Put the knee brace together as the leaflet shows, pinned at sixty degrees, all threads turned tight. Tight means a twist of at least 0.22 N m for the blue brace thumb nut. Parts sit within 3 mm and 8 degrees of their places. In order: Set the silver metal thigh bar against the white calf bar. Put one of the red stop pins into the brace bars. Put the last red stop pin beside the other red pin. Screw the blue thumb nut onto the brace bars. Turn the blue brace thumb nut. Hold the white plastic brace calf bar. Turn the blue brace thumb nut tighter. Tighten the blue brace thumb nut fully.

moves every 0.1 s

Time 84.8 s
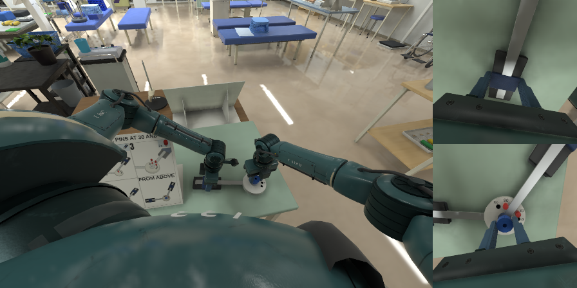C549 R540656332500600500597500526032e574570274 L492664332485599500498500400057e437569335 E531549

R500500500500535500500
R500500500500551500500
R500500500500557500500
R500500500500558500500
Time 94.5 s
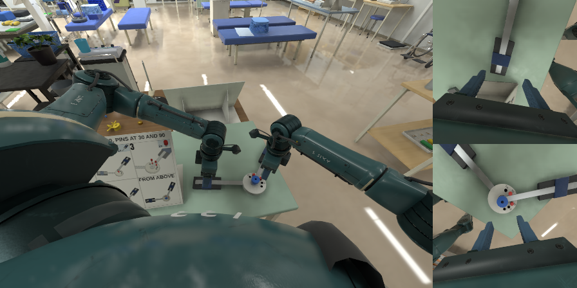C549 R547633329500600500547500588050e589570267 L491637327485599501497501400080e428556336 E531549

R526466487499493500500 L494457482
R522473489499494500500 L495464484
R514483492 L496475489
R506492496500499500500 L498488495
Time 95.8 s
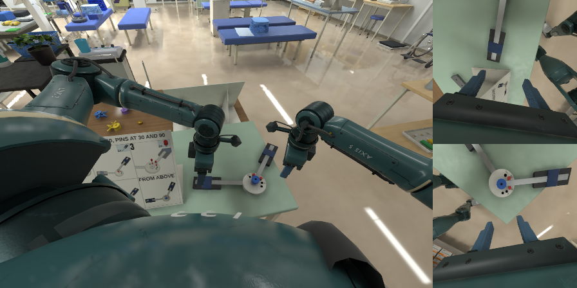C549 R556621324500600500539500592050e599565262 L488621321485599501497500400080e424551335 E531549

done
